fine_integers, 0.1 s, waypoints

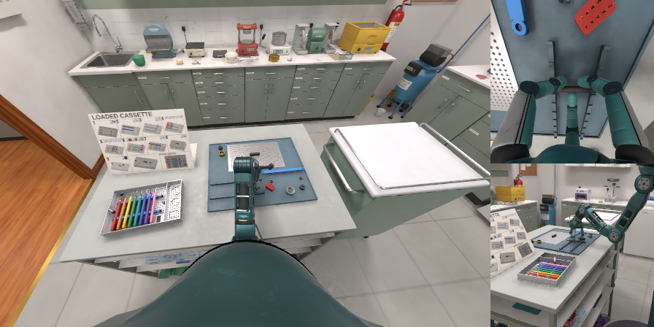R 513 -4 31, 1 0 -100, -96 29 -1, 22, tips 0 -20 152, 17 10 153, -17 10 153. Base. Camera 106 2 693, 63 2 -78, 3 -100 0
51332,-363,3125,-18653,25144,-72,2206,0,-1950,15248,1680,970,15290,-1653,954,15262,0,0,0

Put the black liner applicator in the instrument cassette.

51355,-344,3168,-18786,25138,100,1890,0,-1801,15169,1662,944,15279,-1219,677,15273,0,-1,0
